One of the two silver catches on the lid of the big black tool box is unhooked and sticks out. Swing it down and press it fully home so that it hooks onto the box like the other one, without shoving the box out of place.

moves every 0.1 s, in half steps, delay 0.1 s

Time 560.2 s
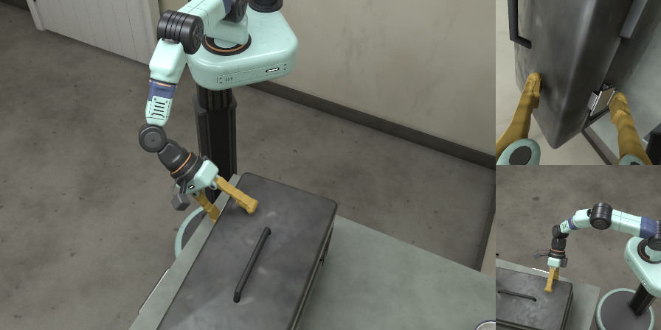C550 R497724399568567471438574525100e470650451

R498508501501500502500
R494498502500500500500
R486486505
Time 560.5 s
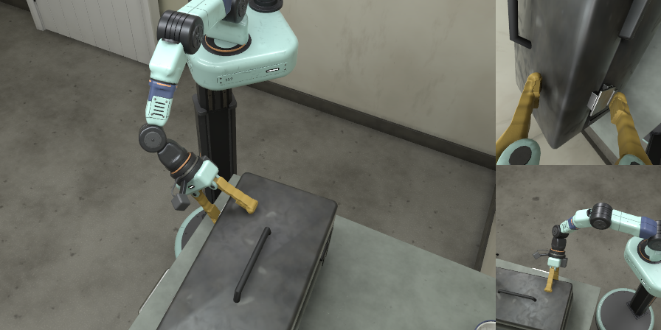C550 R497724399568567471438574526100e470650452

R482470513
R483450538
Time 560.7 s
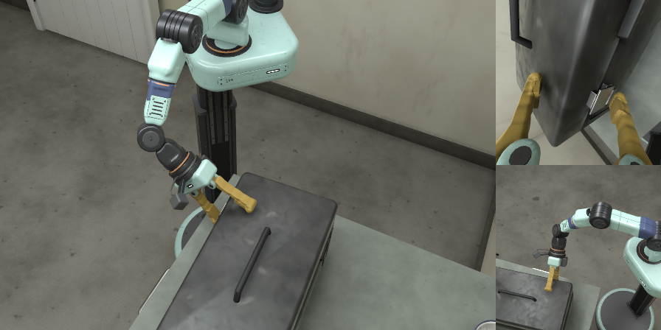C550 R496723400568567471438574526100e469649452

R487436565
R489434578
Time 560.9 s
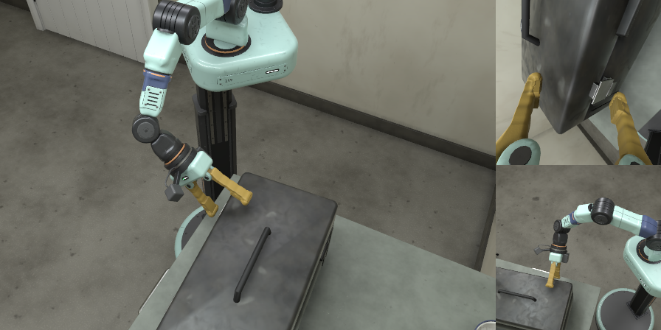C550 R494718403568567471438574526100e468644455

R490442576
R494466548
